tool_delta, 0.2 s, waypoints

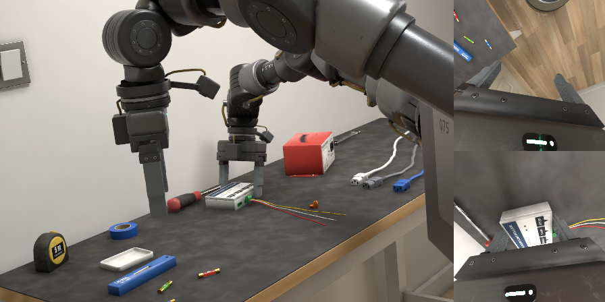R -25 483 1715, -14 97 -22, 84 0 -55, 81. L -121 263 962, 0 100 0, 7 0 -100, 110. Camera 1300, -3 22 98, 99 12 0

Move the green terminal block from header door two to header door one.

R492506479500500500490 L500500500
